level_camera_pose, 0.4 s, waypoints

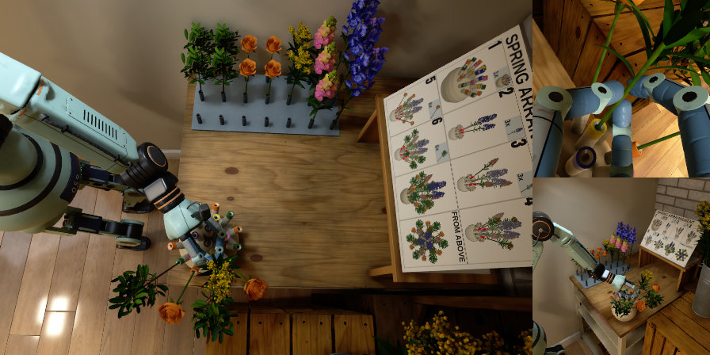R -76 758 66, 57 43 -70, -79 5 -62, 8, tips 0 -6 143, 11 8 146, -14 9 147. Base. Camera 955, 4 95 32, 100 -4 0
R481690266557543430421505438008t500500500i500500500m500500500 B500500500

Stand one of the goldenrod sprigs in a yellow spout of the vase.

R481692267557543430421505438000t500508495i497492497m501493498
